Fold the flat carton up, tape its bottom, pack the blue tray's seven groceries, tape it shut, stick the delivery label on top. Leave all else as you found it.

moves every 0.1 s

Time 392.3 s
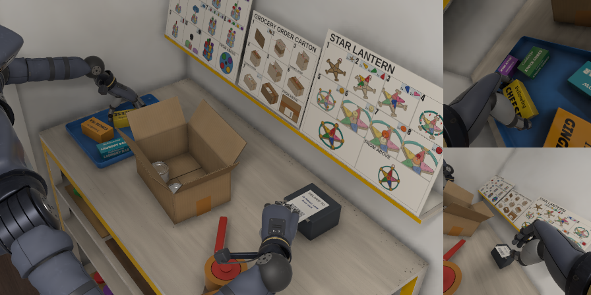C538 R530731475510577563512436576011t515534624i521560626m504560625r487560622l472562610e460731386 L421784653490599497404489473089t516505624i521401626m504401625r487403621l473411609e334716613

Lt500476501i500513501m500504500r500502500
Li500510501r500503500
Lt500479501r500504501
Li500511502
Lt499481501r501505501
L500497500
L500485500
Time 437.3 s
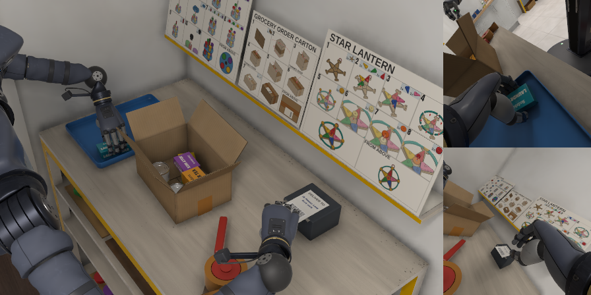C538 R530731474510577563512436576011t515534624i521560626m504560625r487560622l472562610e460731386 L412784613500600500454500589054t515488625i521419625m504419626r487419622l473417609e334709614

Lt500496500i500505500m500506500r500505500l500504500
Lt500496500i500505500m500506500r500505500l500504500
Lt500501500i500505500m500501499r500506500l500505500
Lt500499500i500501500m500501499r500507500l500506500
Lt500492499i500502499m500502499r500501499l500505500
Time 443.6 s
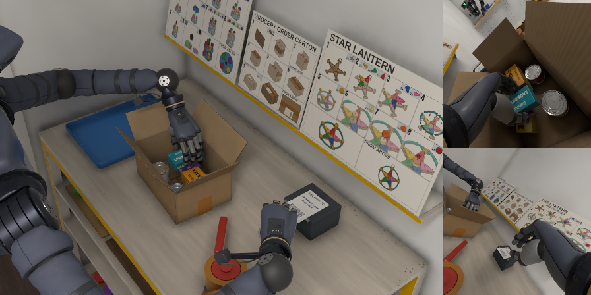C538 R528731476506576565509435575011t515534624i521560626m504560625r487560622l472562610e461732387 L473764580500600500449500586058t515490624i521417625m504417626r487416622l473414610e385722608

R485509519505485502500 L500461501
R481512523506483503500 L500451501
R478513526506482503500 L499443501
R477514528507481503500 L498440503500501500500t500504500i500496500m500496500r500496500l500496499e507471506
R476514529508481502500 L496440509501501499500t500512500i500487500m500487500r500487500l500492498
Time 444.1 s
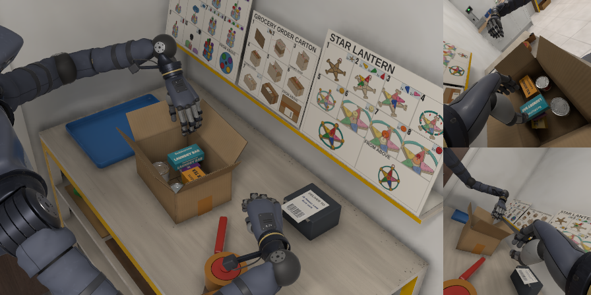C538 R516738490480567571489426567011t515534624i521560626m504560625r487560622l472562610e465740401 L472736581501600501450500586062t515492625i521415626m504415626r487414622l473412609e387711611

R476515530509483502500 L492444518503501498500t500520499i500481500m500479500r500481500l500486495
R475515530509485502500 L487454530503501497500t500518498i500484499m500481499l500488495
R475514529508488502500e499513526 L483468541503501498500i500491498r500491499l500491495
R475514529508490502500e497512523 L482497545500500500500i500496499r500494499l499494497
R475514530507492501500 L483524543498499502500r500496500
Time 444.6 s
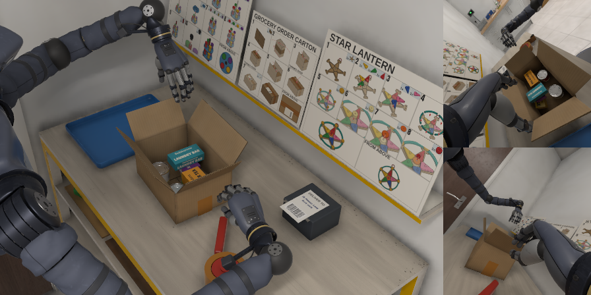C538 R502745506460554574477416549011t515534624i521560626m504560625r487560622l472562610e466748417 L465721600504600503450499587096t515512623i521398625m504394625r487394621l473398603e383701614

R477514529506494500500 L488546533497498504500
R480513526505495500500 L493553521497499503500
R484510522 L497548509
R488507518 L499536502
R493504510500500500500 L499520499e497505500
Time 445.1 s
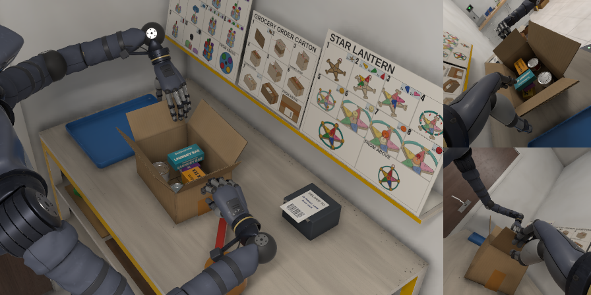C538 R493751519456550574474414543011t515534624i521560626m504560625r487560622l472562610e462754426 L462745608500600500450500586096t515512623i521396625m504394625r487393622l472396602e378711614

hold
L500499500500499500500
hold
hold
hold
R496498506 L503498494
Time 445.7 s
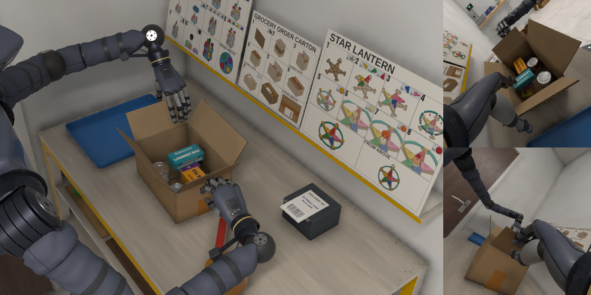C538 R493751519456550574474414543011t515534624i521560626m504560625r487560622l472562610e462754427 L462745608500600500449500586096t515512623i521396625m504394625r487393622l472396602e377711614

R492495514 L507496489
R488493521 L511495483
R485491526e500502511 L513494479
R483491529498500499500e502500511 L514494477
R483493530496500498500e503499513 L515495475
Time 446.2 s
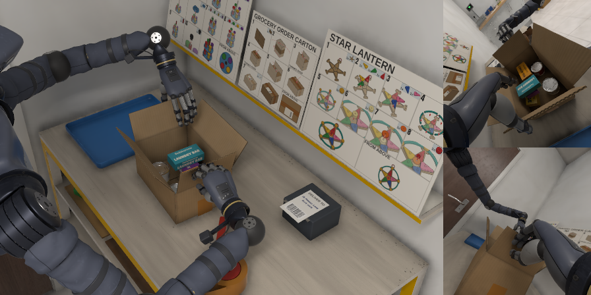C538 R486747530456551574474414544010t515534624i521560626m504559625r487560622l472562610e462755432 L467742599500600500449500586096t515513622i521396625m504394625r487393622l472396602e382710613

R484497531494500496500m499501501e505497514 L514498475
R484502531491500494500 L514501476t501498501
R484506531489500493500 L514504477
R485510530488500492500 L514507477
R488514524488500492500i500503501 L514513477t501496501
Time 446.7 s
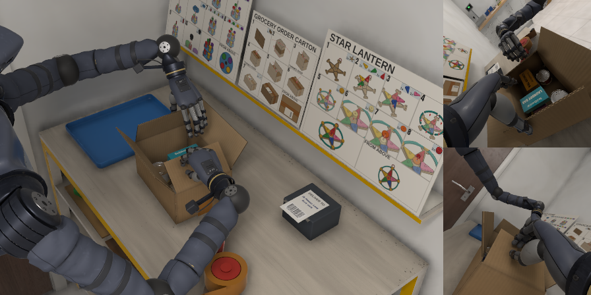C538 R479749545461566565466425556011t516533625i521559625m504560626r487560622l472562610e466752440 L474743587500600500449500586096t515515622i521396625m504394625r487393622l472396602e389712609

R490517518488501493500t499501500i500501500 L514519478t501495501
R494517511491501495500 L512525481t501493502e509509493
R498514505495500497500 L509529484t502492502
R500510501t499497501 L506526488t502492502
R500503499t498496501 L504521493t502493502
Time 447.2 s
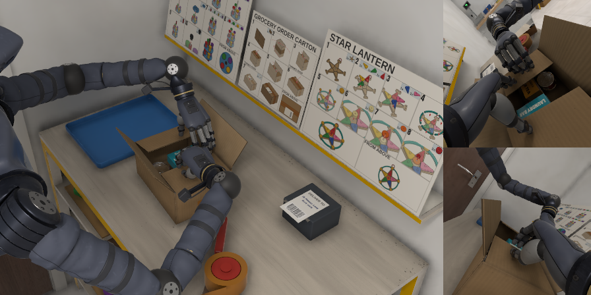C538 R476756551469579553460438567007t516538624i521560626m503560626r487560622l472562610e468750443 L480755577500600500449500586096t515512622i521396625m504394625r487393622l472396602e394717606

R502490496t498495501 L502513497t501496501
R505475493t499495501
R507457488500500500500t500499500e516483492 Lm500499501
R505448485t501501500
R488456485500500497500
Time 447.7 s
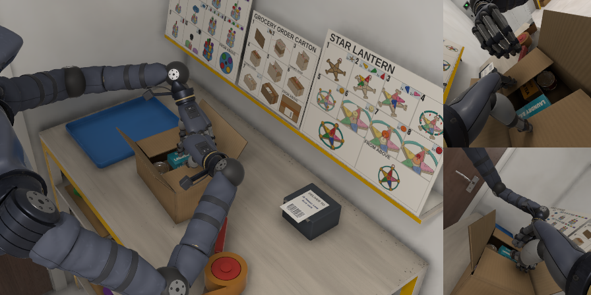C538 R478740547469579553460438568012t514533625i521560626m503560626r487560622l472562610e474744440 L481758576500600500449500586096t516511623i521396625m504395625r487393622l472396602e394719605

R467470486500500494500 Lt500497500
R451487488499500492500 Lm500498500
R442499490499501491500
R439505491500501491500
R440507491500500491500 Lt499498501
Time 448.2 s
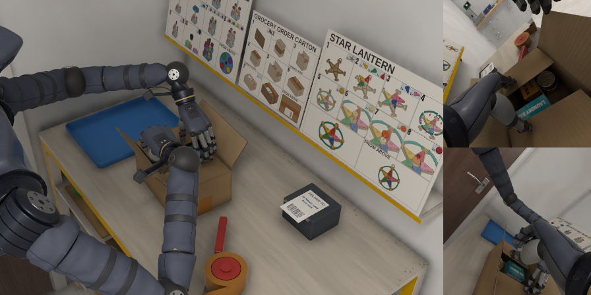C538 R452733541482583552452446569011t515534625i521560626m503560626r487560622l472562610e473744431 L481758576500600500449500586096t516510622i521396625m504394626r487393622l472396602e394719605

R447516491500500492500 Lm501498500
R458526494500500494500
R481534499
R503536505
R520521511
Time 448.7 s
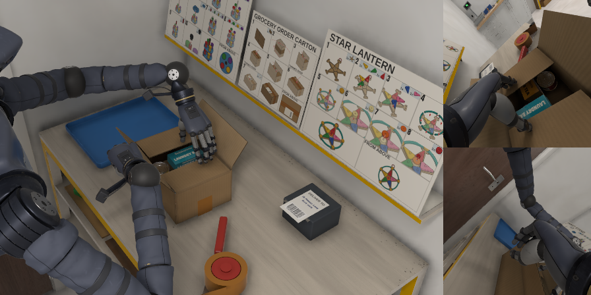C538 R436747539490585552447451569011t515534625i521560626m503560626r487560622l472562610e466751427 L481758576501600500449500586096t515510623i521396625m504393626r487393622l472396602e394719605

R528502516
R532496517 Lm500499499
R534500515
R535503514
R535504513500500500500l499498499 Lt500498500
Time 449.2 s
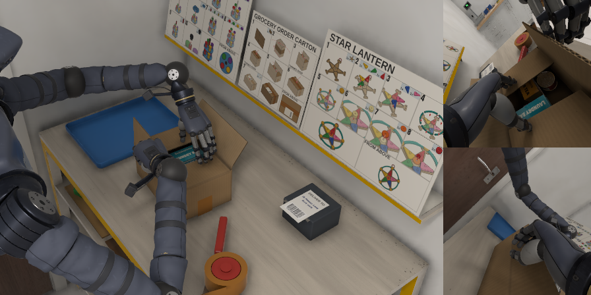C538 R452748547489585552447451569011t515534625i521560626m503560626r487560622l474563610e470747433 L481758576501600500449500586096t515510623i521396625m504393625r487393622l472396602e394719605

R535504513l498498499
R535504513
R533508515 Lm500500501
R529512516
R519511511t495496501
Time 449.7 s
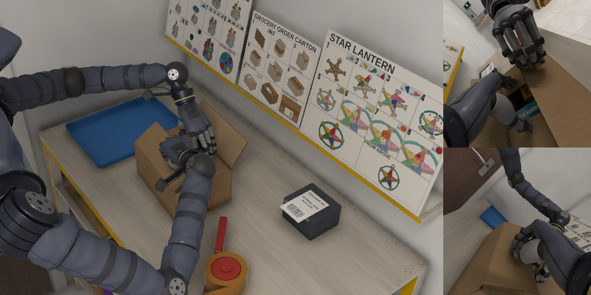C538 R468751554489584553447450568004t521540623i521560626m503560626r487560622l472561609e472745441 L481757575501600500449500586096t515510623i521396625m504393625r487393622l472396602e394719605

Rt492492502l500501501 Lt501498501
R503503502t492490502
Rt492488503 Lm500500501
R502504501t492487503 L500502501t501498500
R504510500t493487503 L500491501
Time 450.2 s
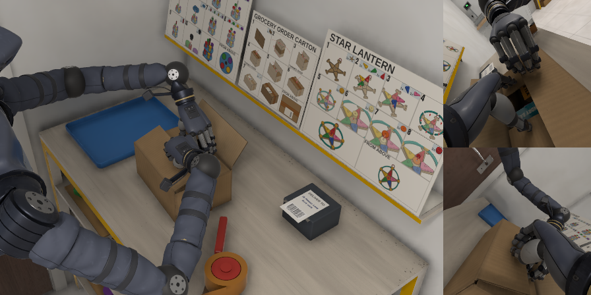C538 R470751555489584553447450569005t517540623i521560626m503560626r487560622l472563610e473745442 L481757575501600500449500586096t515510623i521396625m504393626r487393622l472396602e394719605

R505516498t492486503 L499476501
R505514498t493485503 L500458501t500502500m500501499
Rt494483503 L501447503500499501500t499504500
Rt497484502 L511453515501492501500
Rt498485502 L524468530502483502500e514474498
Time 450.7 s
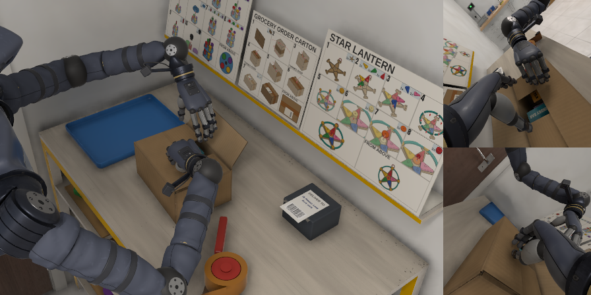C538 R471755555490584553447450568009t510535624i521560626m503560626r487560622l472563610e472746441 L482737578500600501445499583096t515512623i521396625m504394625r487393622l472396602e397709606

Rt500486502 L533482542502477503500e519475494
Rt502487502 L537493546502475503500e522481489
Rt502487502 L533509542503478502500e520489488
Rt503488502 L526523533503482501500
Rt503487502 L510530517502489501500
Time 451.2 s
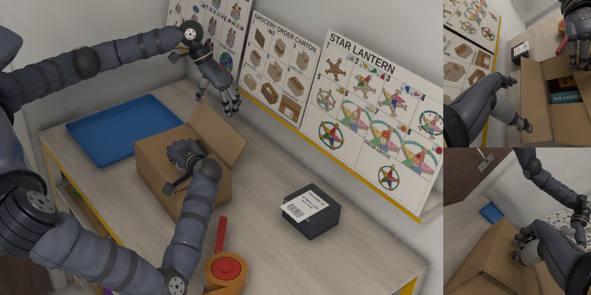C538 R472755555490584553447450568011t512534624i521560626m503560626r487560622l472563610e472746441 L497734598494600503418494557096t515512623i521396625m504394625r487393622l472396602e407701601

Rt504488502 L494530500
L481516489
Rt504487503 L473501484
Rt504488503 L470494482
Rt505488503 L469496481500500501500
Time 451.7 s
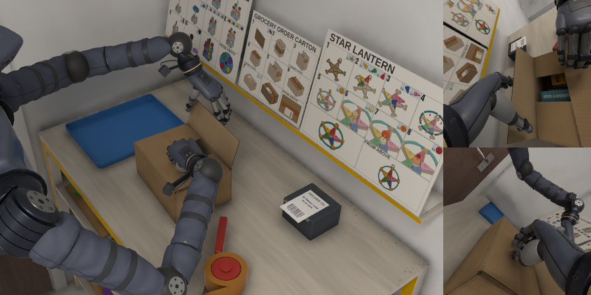C538 R472755555490584553447450568011t513534624i521560626m503560626r487560622l472563610e472746441 L489741595494600504415493552096t515512623i520394624m504394625r487393622l472396602e395707607

L469499482501500502500i502500500e473501513
Rt506488502 L469504482501501503500e475500511
L471510483501501503500i502500500
Rt506488502 L474517484501501503500i502500500
L479523485501501503500
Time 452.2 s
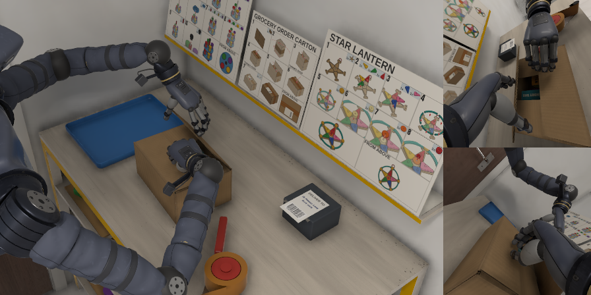C538 R472755555490584553447450568011t514534624i521560626m503560626r487560622l472563610e472746441 L473744586491599506415490551096t515512623i519393624m504394625r487393622l472396602e382709613

Rt506488502 L483527486501501503500i503501501
L488525488i504501501
Rt507488503 L492520490500501503500
L496513493i504502501
Li501501500m503501501
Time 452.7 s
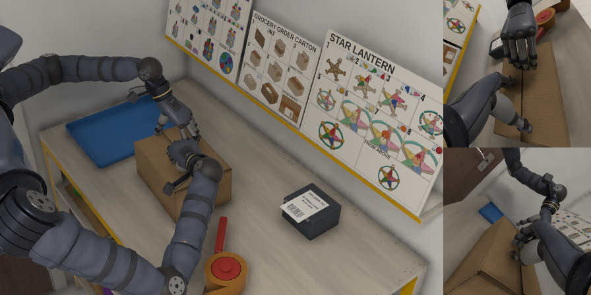C538 R472754555490584553447450568011t514534625i521560626m503560626r487560622l472563610e472745441 L467754581489599507415487551096t515512623i523395625m502393624r487393622l472396602e378713613

Rt508489502 L500504499i499499500
R498506498 Li498498499
Lm503501501
Li499499500m502502501
Li499500500
R496502499 L502499502m501502501
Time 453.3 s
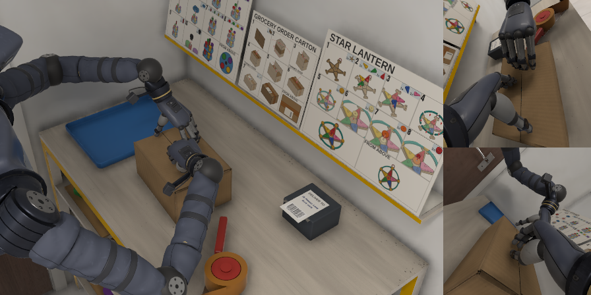C538 R472754555490584553447450568011t515534625i521560626m503560626r487560622l472563610e472745441 L467754580489599507415487551096t515512623i521394624m505393625r487393622l472396602e378713613

R491491500t507489501 L507487508500500500500
R482483496 L516474515500500499500
R467488484t503495500 L527463521499500498500
R461491474t501498500 L530455517t500490501i500510501m499506500r500506500l500504502
R477476472499500501500t498502500 L518448496t500484501i500516501m498511499r500512500l501509505e523475496
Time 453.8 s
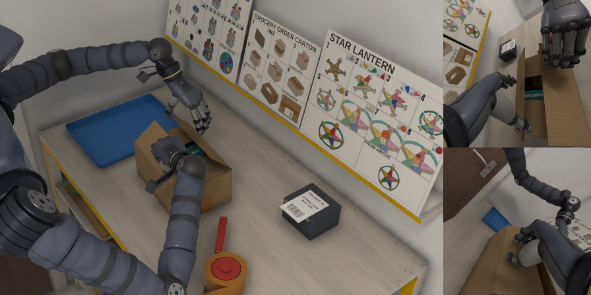C538 R460749549490585552447451569020t521524626i521560626m503560626r487560622l472562610e471746435 L477739588491599505415490552096t515510623i521396625m505396626r487394622l472397603e386708612

R501464473499501503500t495508499 L505448473t500485501i500515501l500510505e518474497
R523472468498502504500t495509499 L498455456500499500500t500488500i500513500m499511500r500511500l500511504
R537486462497503506500t496507499 L497463446500498500500t500487500i500513500m500512500r500511500l500510503
R543493459497504507500 L498467442499497500500t500487500i500512500m500512500r500511500l500511501
R544496458498505506500 L500473441498497500500t500494500i500505500m500512500r500511500l500506500
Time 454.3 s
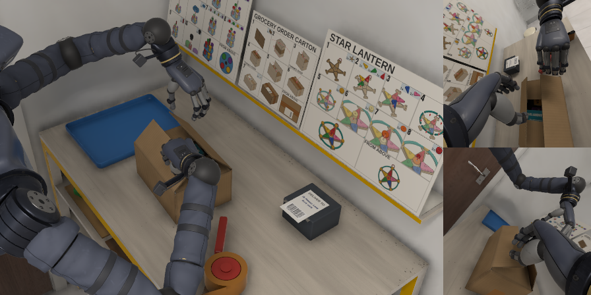C538 R472737531485586550454450573011t515533625i521560626m503560626r487560622l472562610e475739421 L477716565491599505414490549055t515487624i521420625m504415625r487413622l473414609e397697608

R544496457499507506500 L505487441496496500500t500497500i500504500m500505500r500510500l500504500
R543495458500508506500 L510505442494494499500t500498500m500505500r500505500l500504500e525501483
R543496459500510505500 L517524447493492499500t500496500i500503500m500501500r500504500l500504500
R543496459501512505500 L521536452492492499500t500501500i500501500r500501500l500501500
R543496458502513504500e490489468 L523541454492491499500t500494500i500504500m500502500r500502500l500501500
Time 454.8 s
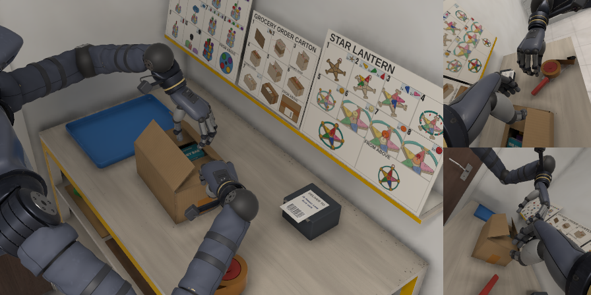C538 R496734508485584553473445579011t515534625i521560626m503560626r487560622l472562610e471735404 L484721534492599493408495540045t515483624i521424625m504422625r487422622l473421609e410700599

R542496457503514503500 L523541454491490499500t501482497i500510499m500506499
R542496457504516502500 L522540454490489500500t500499500i500499500m500502500
R541496458504517502500 L522541455489488501500
R541496458504518501500 L522543457489488501500
R539496461504518500500 L520547462490489501500e510530471
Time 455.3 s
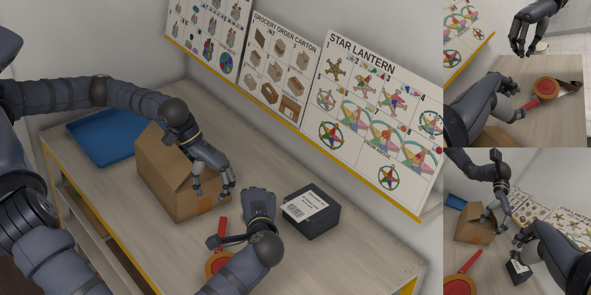C538 R519732485499579561500439579011t515534625i521560626m503560626r487560622l472562610e464730389 L496743509494596474402499521041t515481624i521425625m504424625r488423622l473421609e420715583

R532497468503516499500 L514555473493491501500t500502500e502531477
R522498477502511499500 L508558485496494500500e496531483
R510498489501506500500 L503551495e493526490
L500537501
L499519502
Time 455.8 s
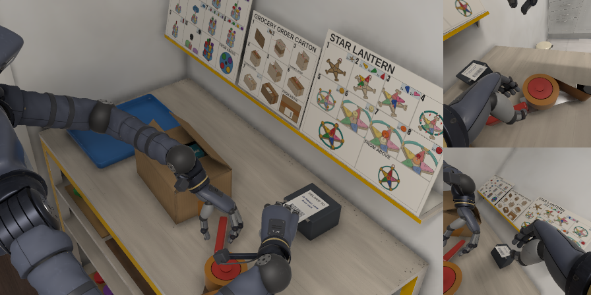C538 R530730474510576564513436575011t515534625i521560626m503560626r487560622l472562610e460729384 L500769500496594466401500512044t515482624i521424625m504424625r488423622l473421609e419729575

hold
R500500500 L500500500
hold
hold
L501514501499500500500
L501527502
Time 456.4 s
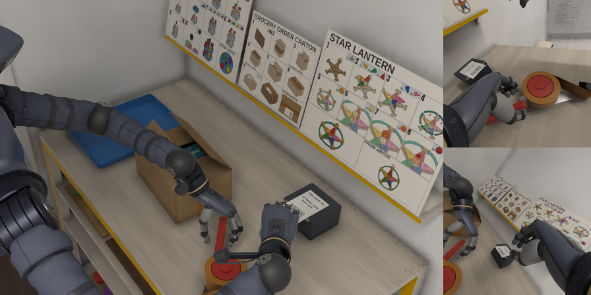C538 R530730474510577563513436575011t515534625i521560626m503560626r487560622l472562610e460729384 L500773500496594466401500512044t515482624i521424625m504424625r488423622l473421609e418731574

L500529502
L500522500
L500512500
hold
hold
Lt500496500i500504500m500504500r500505500l500504500
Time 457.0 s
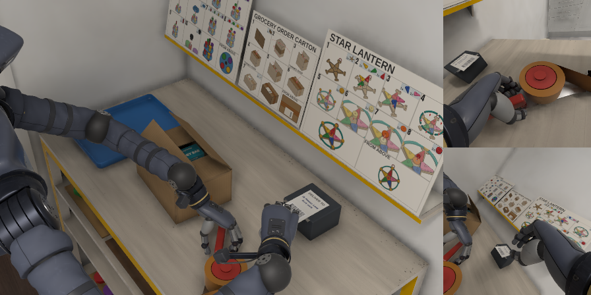C538 R530730474510577563513436575011t515534625i521560626m503560626r487560622l472562610e460729384 L500783500496594466401500512044t515482624i521424625m504424625r488423622l473421609e416735572

L500500500t500488500i500512500m500512500r500513500l500512500
Lm500512500l500512500
Lt500489500i500512500m500512500r500513500l500512500
Lt500490500i500505500m500505500r500506500l500505500
Lt500502500i500505500m500505500r500506500l500505500
